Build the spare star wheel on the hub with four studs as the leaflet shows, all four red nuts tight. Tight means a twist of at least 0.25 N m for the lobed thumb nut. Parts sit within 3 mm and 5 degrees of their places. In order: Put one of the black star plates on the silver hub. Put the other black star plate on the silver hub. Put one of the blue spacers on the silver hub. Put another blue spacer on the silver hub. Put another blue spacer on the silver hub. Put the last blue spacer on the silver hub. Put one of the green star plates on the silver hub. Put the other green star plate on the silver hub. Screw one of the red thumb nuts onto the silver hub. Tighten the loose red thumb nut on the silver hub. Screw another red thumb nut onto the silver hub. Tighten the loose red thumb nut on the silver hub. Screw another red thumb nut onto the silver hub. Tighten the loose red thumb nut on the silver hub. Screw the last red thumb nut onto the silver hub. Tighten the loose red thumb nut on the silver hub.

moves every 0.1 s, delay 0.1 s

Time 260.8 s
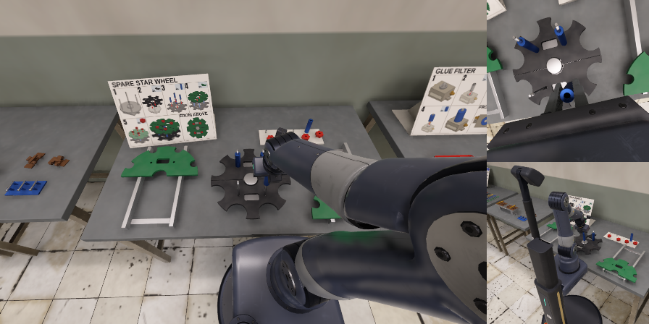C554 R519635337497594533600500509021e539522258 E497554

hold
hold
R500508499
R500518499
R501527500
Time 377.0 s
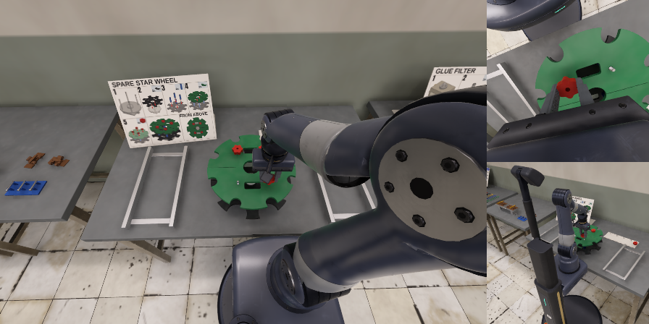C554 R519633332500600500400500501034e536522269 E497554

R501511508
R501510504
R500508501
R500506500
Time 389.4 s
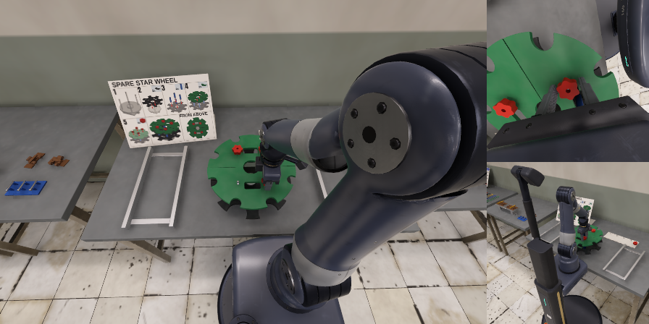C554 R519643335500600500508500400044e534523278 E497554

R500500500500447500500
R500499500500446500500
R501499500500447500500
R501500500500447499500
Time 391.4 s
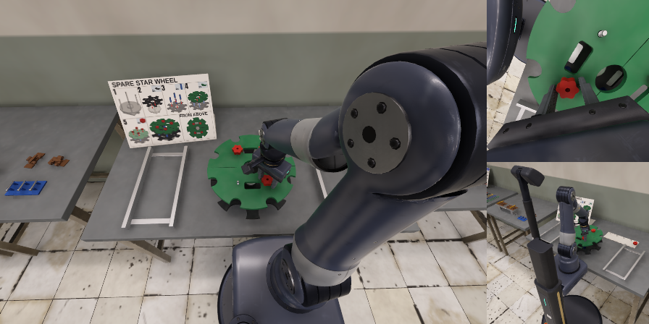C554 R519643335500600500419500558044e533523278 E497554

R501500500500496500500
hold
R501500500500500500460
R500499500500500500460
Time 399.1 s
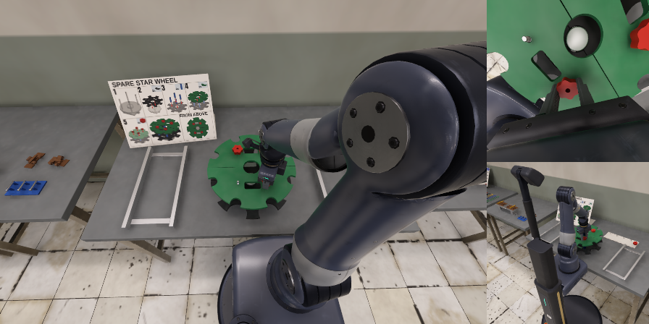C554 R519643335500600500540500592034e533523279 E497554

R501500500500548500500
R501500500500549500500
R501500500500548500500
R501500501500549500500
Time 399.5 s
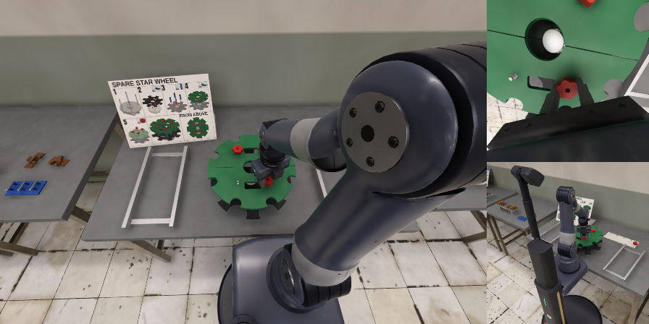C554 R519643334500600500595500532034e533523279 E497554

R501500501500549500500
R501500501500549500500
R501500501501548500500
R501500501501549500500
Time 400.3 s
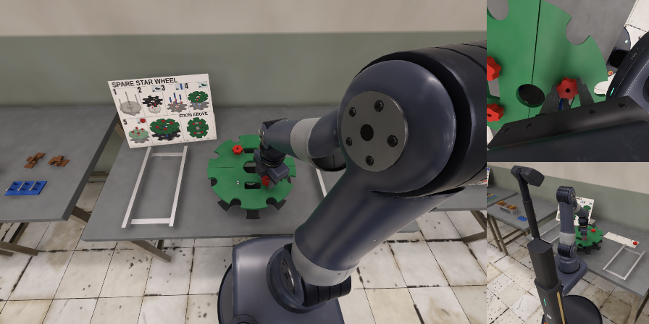C554 R519643334500600500541500409034e533523279 E497554

R501500500500549500500
R501500500500546500500
R501500500500529499500
hold
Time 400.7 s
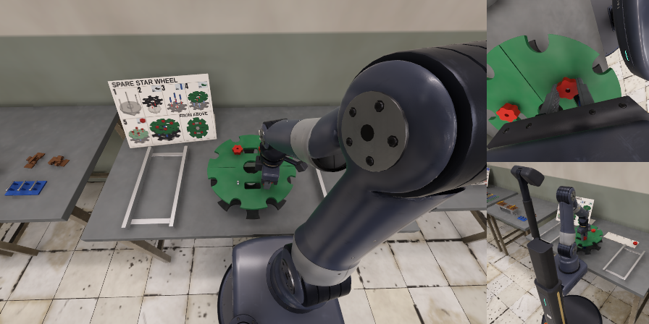C554 R519643335500600500485500401034e533523279 E497554

hold
hold
R501500500500502500512
hold
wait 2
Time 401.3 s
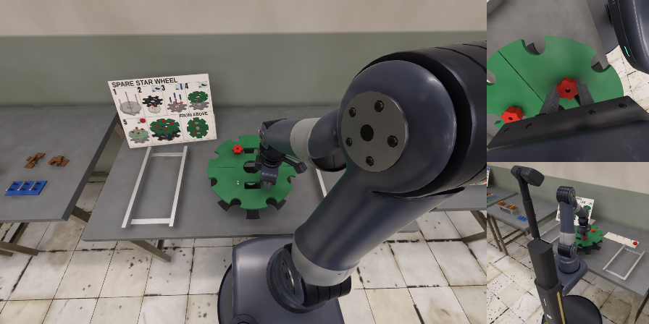C554 R519643335500600500481500402034e533523279 E497554

hold
R501500500
hold
hold
R501490500
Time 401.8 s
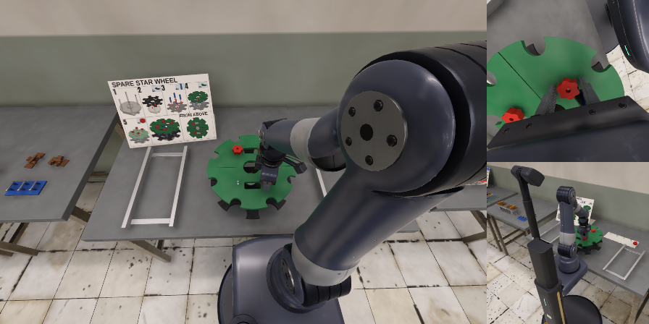C554 R519643335500600500480500402046e533523279 E497554

R502478502500498500500
R508469510501491500500
R517468519500482500504
R526480529499473500500
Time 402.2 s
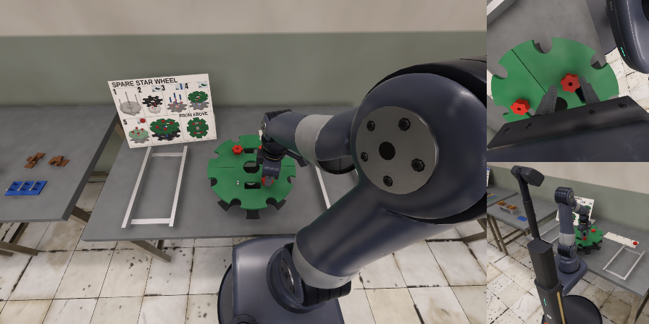C554 R521635337500600500486500401046e535522273 E497554

R533495538500465500500
R535507540500463500500
R535512539500463499500
R535515540500462499500
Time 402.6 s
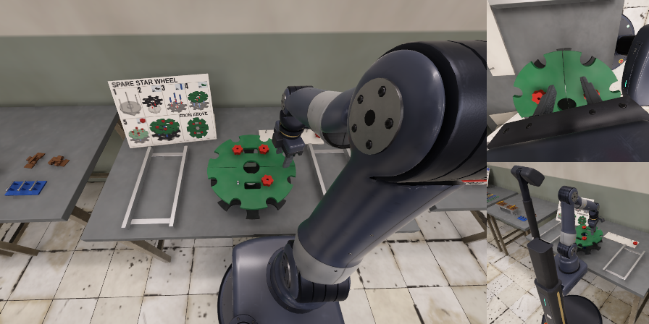C554 R535631354499600500540500408050e537525287 E497554

R535516541500462500500
R535515540501462500500
R534515539501463500500
R534515539501463499500
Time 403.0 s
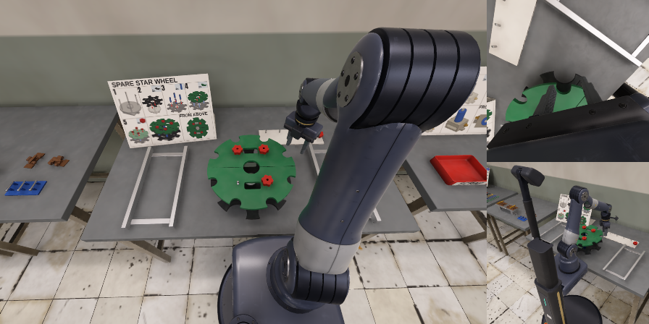C554 R548637369500600499580500440050e541529301 E497554

R534515539501463499500
R534516539500463500500
R534517539500463500500
R533517539501463499500
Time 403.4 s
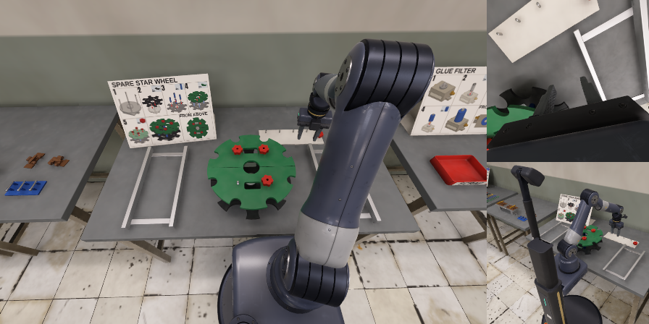C554 R565645389500600499600500499050e551543322 E497554

R533517539501463499500
R533519538501463500500
R533520538500464500500
R532522537500465500500
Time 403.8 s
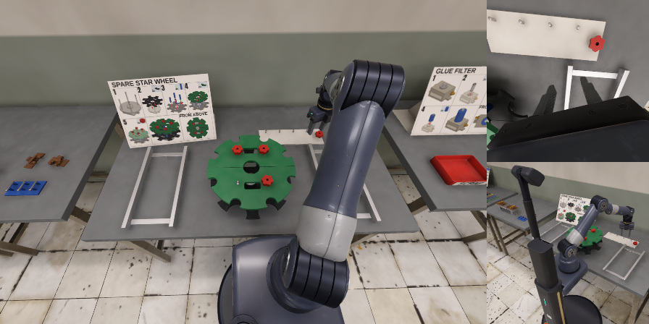C554 R578652404500600500588500547050e557555332 E497554

R530524534501467500500
R524525527501474499500
R516523519501482499500
R508516510501490500500
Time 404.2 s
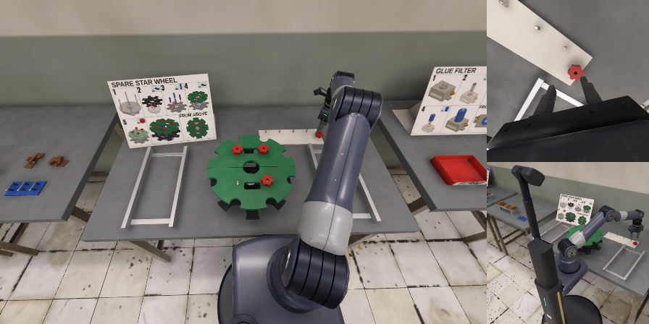C554 R590662419500600499557501582050e564576344 E497554

R502508503501496500500
R500502501
hold
hold
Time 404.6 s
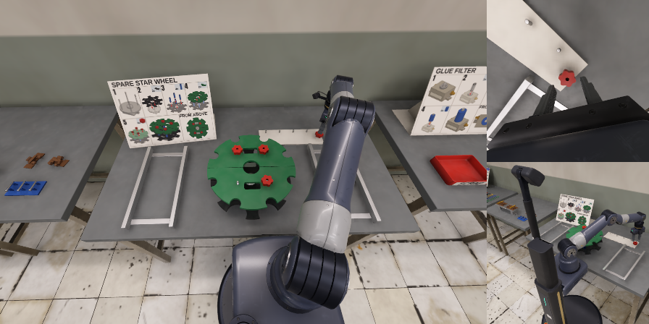C554 R593667422500600500548500587050e566583346 E497554

hold
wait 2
R499499498
hold
hold
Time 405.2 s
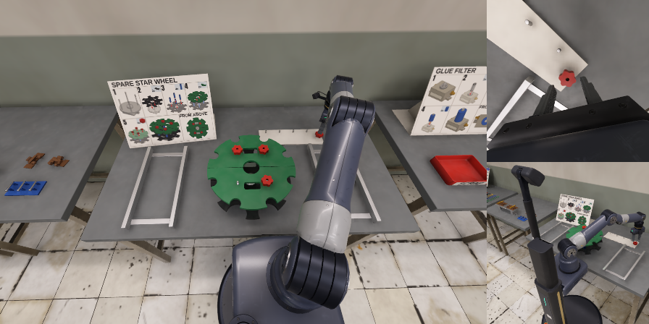C554 R592667422500600500549500587050e566582346 E497554

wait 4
R499506499
R499514499
R499518499
R500518499
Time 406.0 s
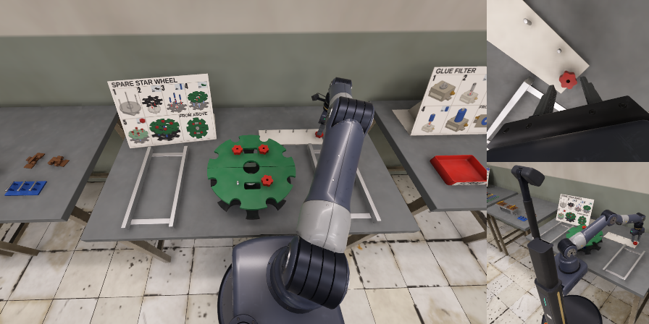C554 R592671422500600500549500587050e566585347 E497554

R500517499
R500512499
R500505499
hold
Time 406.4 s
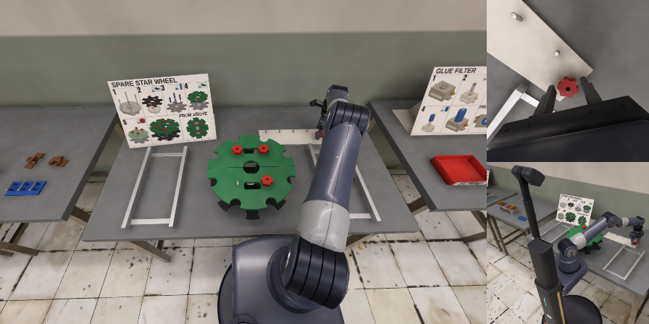C554 R592677422500600500549500587050e566588348 E497554

hold
R500499499500500500460
R500499499500500500460
R500499499500500500460
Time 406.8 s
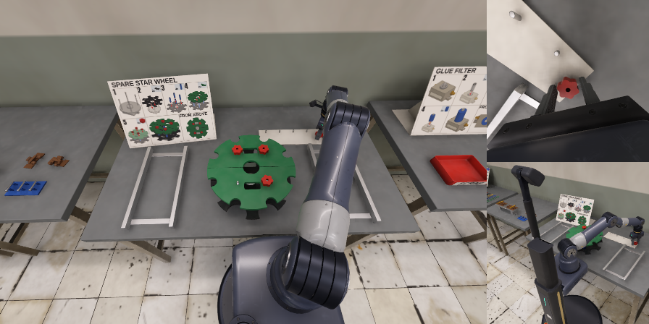C554 R592678422500600500549500587036e566588348 E497554

R499499499500500500463
hold
hold
hold
hold
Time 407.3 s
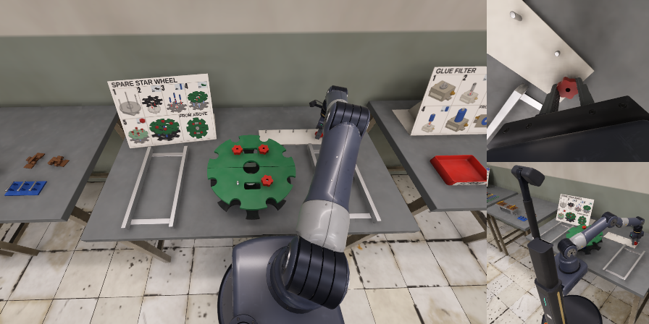C554 R592678422500600500549500587034e566588348 E497554

R500489499
R498478497500499500500
R492466492500494500500
R485460486500490500500
R478459479500485500500
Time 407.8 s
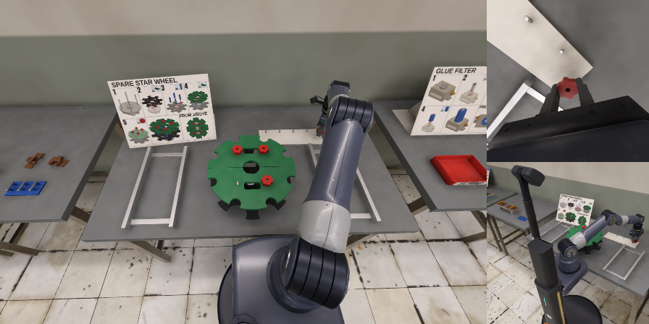C554 R591669421500600500545500589034e565581346 E497554

R473464473500481500500
R468469470500478500500
R466473468499477500500
R465476467499476500500
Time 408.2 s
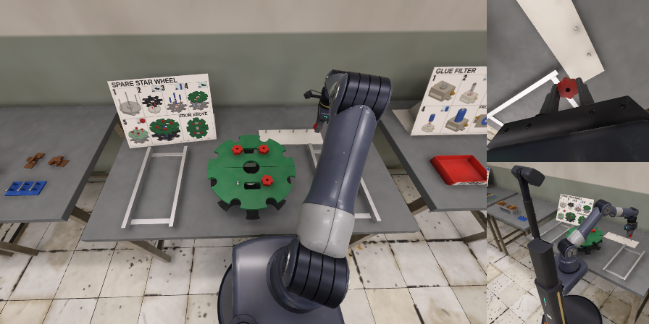C554 R579654410501600501519499598034e558559336 E497554

R465479466499475500500
R463481465500474501500
R463483465500475501500
R463485465499475500500
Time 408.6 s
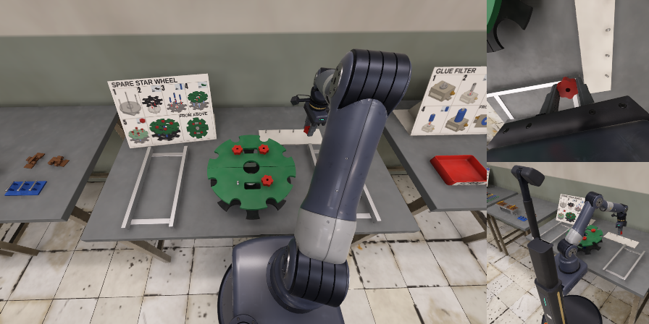C554 R564644395501600501481499598034e549543323 E497554

R462485464499474500500
R463487465499474500500
R463488465500474501500
R463488464500474501500
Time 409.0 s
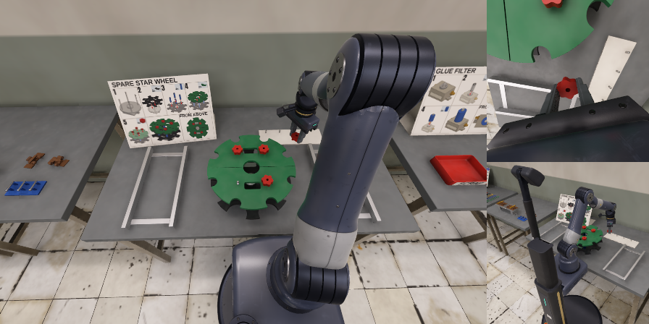C554 R545638378501600500440500580034e539531306 E497554

R462488464499473500500
R462490465499473500500
R462491464499473501500
R462491464500474501500
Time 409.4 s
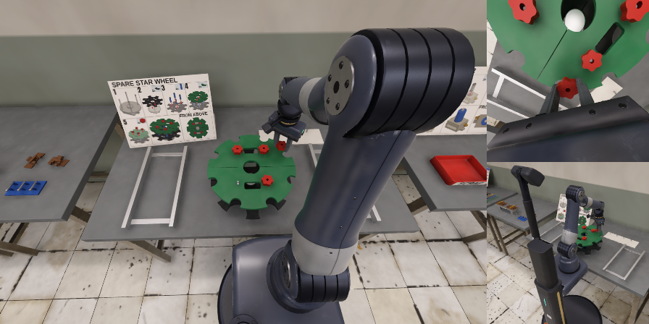C554 R531634364501600500416501554034e535527295 E497554

R461491464500474501500
R461492464499473500500
R461493464499473500500
R462496465499474501500
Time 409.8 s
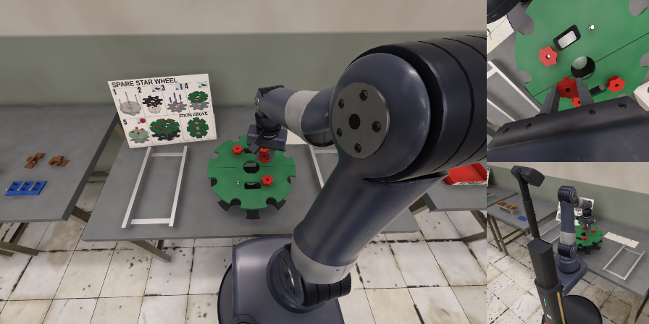C554 R514630348501600501401501516034e532523281 E497554

R464500466499474501500
R469505471500478501500
R477509480500485501500
R488509489499492501500
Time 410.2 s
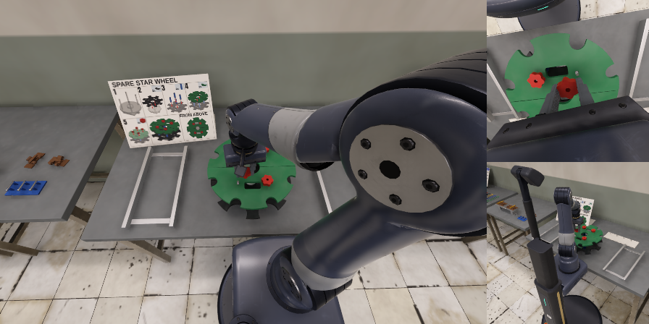C554 R497631332501600501403501475034e532522273 E497554

R496506497
R500502500500500500500
R500500500
hold
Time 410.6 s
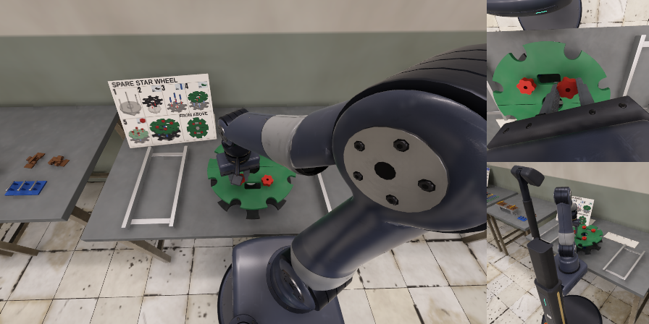C554 R495633330500600500404500471034e531522274 E497554

hold
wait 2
R502500501
hold
hold
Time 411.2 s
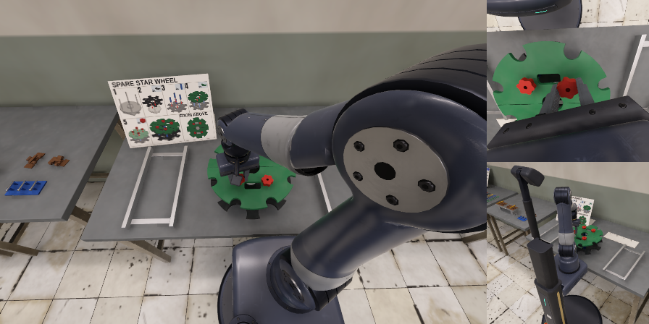C554 R495633330500600500404500471034e531522274 E497554

R501500500
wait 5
R499504504
R497509508
R498511508
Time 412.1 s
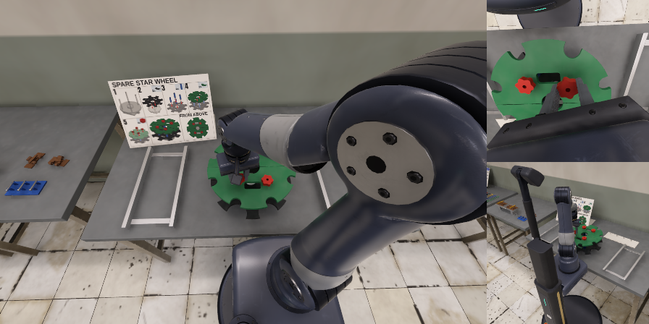C554 R495635332500600500404500471034e529523277 E497554

R499509504
R500507501
R501506500
R501506500
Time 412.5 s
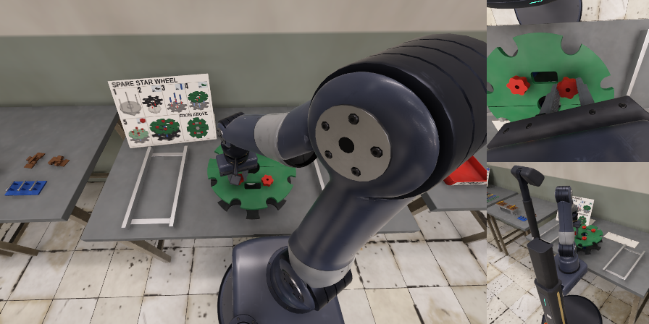C554 R494639333500600500404500471034e528523280 E497554

R501505500
hold
hold
hold
R500502499
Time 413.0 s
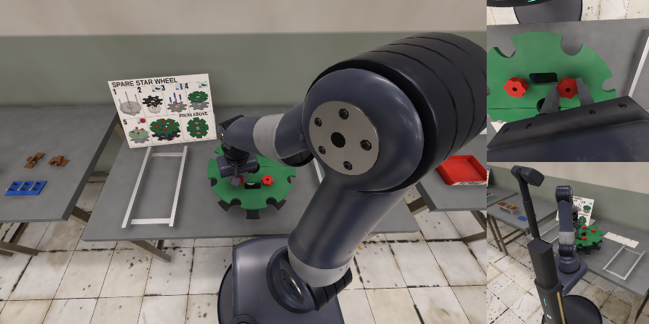C554 R494640333500600500404500471034e527524281 E497554

R500505499500504500500
R501504500500523500500
R501501500500543500500
R501501500500552500500
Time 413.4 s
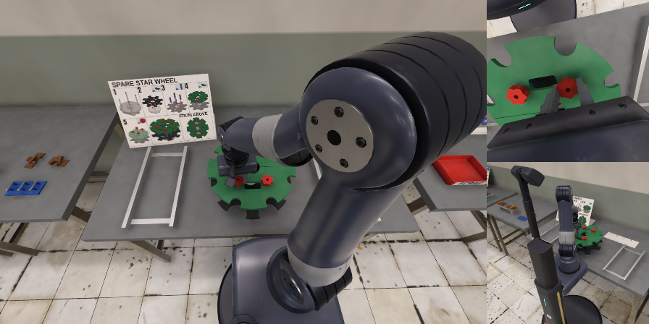C554 R494641333500600500400500494034e527524282 E497554

R501501500500554500500
R501501500500554500500
R501501499501554500500
R501501499501555500500
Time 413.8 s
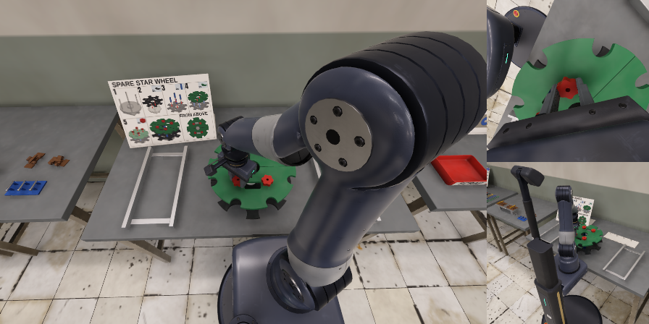C554 R494641333501600500434500575034e526524282 E497554

R501501499500555500500
R501501499501554500500
R501502499501554500500
R501502499501554500500
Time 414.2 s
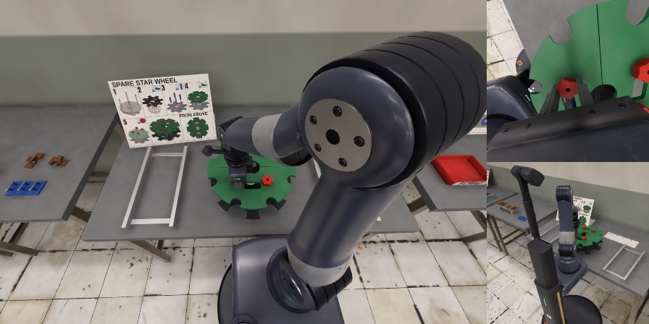C554 R494642333500600500510500599034e526524282 E497554

R501502499501555500500
R501502499501554500500
R501502499501554500500
R501502499501554500500
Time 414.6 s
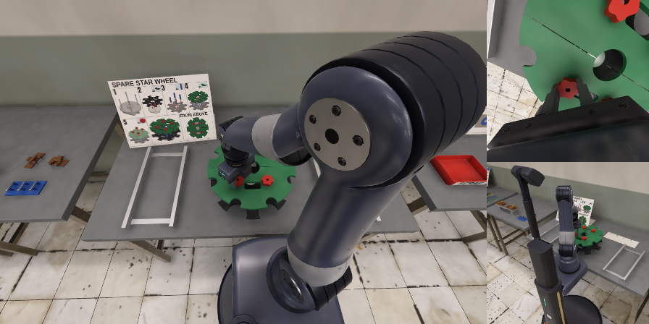C554 R494642333500600500574500568034e526524282 E497554

R501502499501555500500
R501502499501555500500
R501502499501554500500
R501502499500555500500
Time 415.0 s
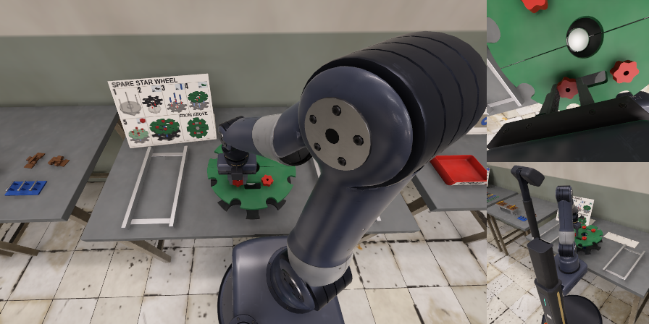C554 R494642334500600500600500492034e526524282 E497554

R501502499500555500500
R501502499500554499500
R501502499500554500500
R500502499500555500500
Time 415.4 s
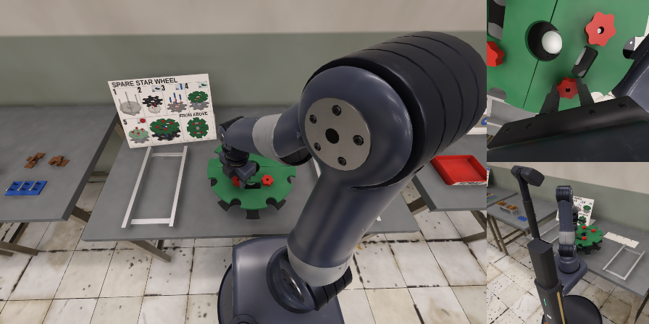C554 R494642334500600500554500416034e526524282 E497554

R500502499500556499500
R500502499500555500500
R500502499500555500500
R500502499500554500500
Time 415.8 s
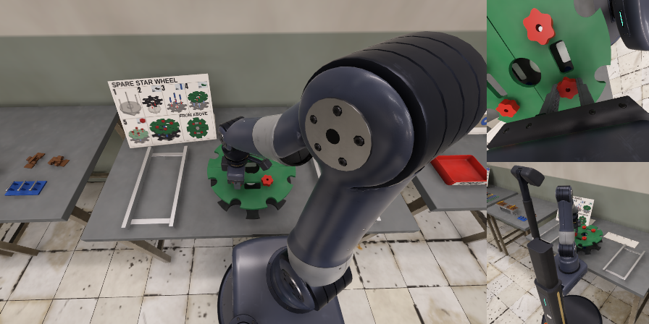C554 R494642333500600500474500403034e526524282 E497554

R500502499500550500500
R500502499500532500500
hold
hold
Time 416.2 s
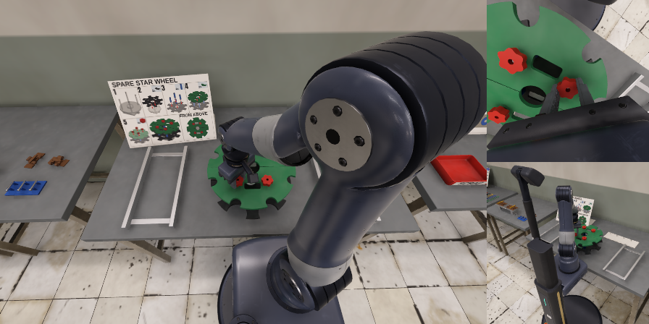C554 R494642333500600500433500426034e526524282 E497554

hold
R500502499500501500510
hold
R501500500
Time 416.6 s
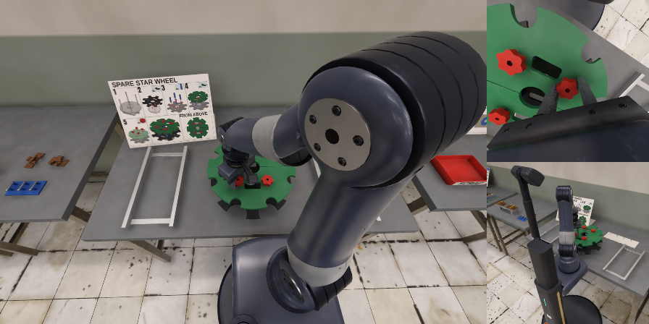C554 R494642333500600500432500427044e526524283 E497554

hold
R501499500500488500500
R501500500500466500500
R501500500500452500500
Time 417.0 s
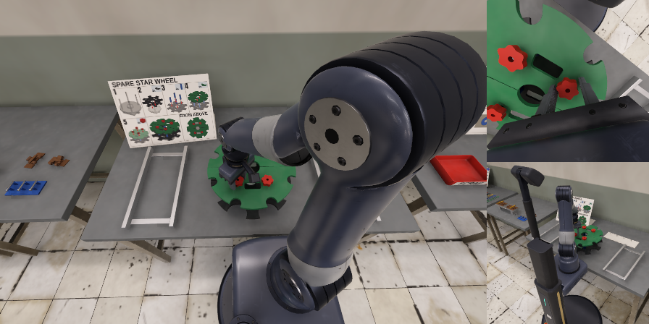C554 R494642333500600500451500413044e526524283 E497554

R501500500500448500500
R500500499500447500500
R500500499500446500500
R501499500500446500500
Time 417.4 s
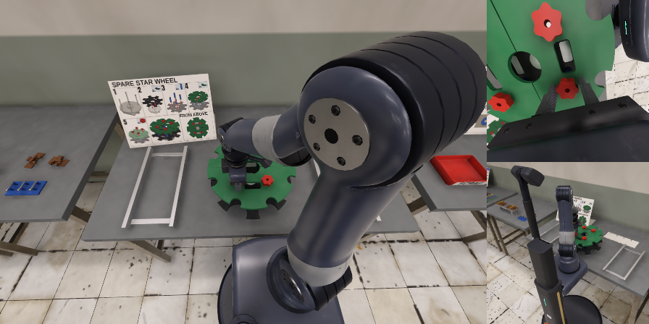C554 R494642333500600500519500402044e526524283 E497554

R501499500500448500500
R501500500499448500500
R501500500499447500500
R501500500500447500500
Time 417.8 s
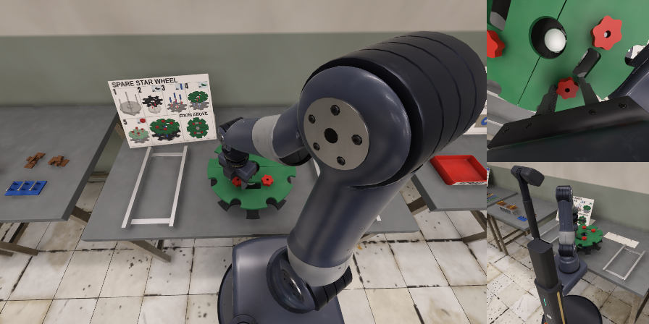C554 R494642333500600500589500454044e526524283 E497554

R501500500500447500500
R500500499500447500500
R500499500500447500500
R501499500500448500500
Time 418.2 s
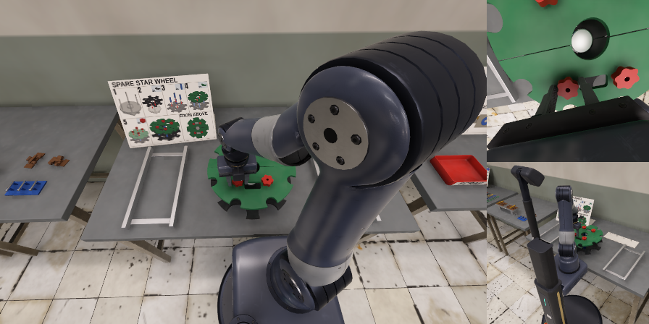C554 R494642333500600500594500533044e526524283 E497554

R501500500500448500500
R501500500500447500500
R501500500500448500500
R501499500500447500500
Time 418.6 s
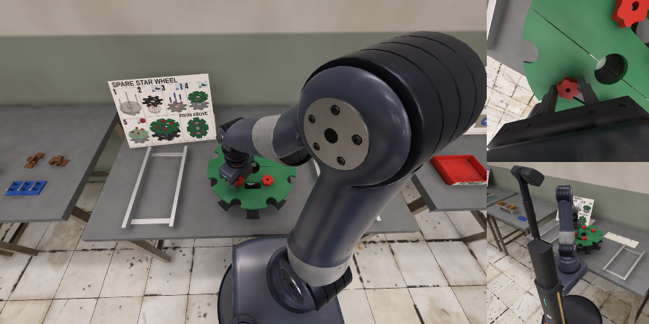C554 R494642333500600500542500591044e526524283 E497554

R501499499500448500500
R501500499500448500500
R500500500500448499500
R500500500500447499500
